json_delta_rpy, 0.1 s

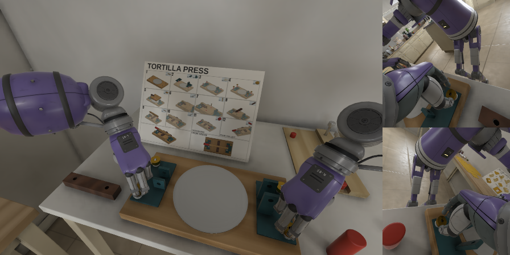R 396 -139 80, 0 0 -100, -73 69 0, 28, tips 15 25 125, 24 68 125, 6 68 125, -10 41 65. L 398 223 80, 0 0 -100, 61 79 0, 28, tips 15 -25 125, 24 -68 125, 7 -68 125, -10 -40 65. Base. Camera 178 22 446, 78 20 -59, 25 -97 0

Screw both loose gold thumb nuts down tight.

{"right": {"position": {"x": 0.0, "y": -0.1, "z": -0.5}, "rotation": {"roll": 0.0, "pitch": 0.0, "yaw": 8.5}, "grip": 0.18, "thumb": {"thumb_x": 0.0, "thumb_y": 1.3, "thumb_z": 0.0}, "index": {"index_x": 0.0, "index_y": -1.1, "index_z": 0.0}, "middle": {"middle_x": 0.0, "middle_y": -1.2, "middle_z": 0.0}}, "left": {"position": {"x": -0.1, "y": 0.4, "z": -0.5}, "rotation": {"roll": 0.0, "pitch": 0.0, "yaw": 8.8}, "grip": 0.18, "thumb": {"thumb_x": 0.0, "thumb_y": -1.0, "thumb_z": 0.0}, "index": {"index_x": 0.0, "index_y": 0.9, "index_z": 0.0}, "middle": {"middle_x": 0.0, "middle_y": 1.2, "middle_z": 0.0}}}
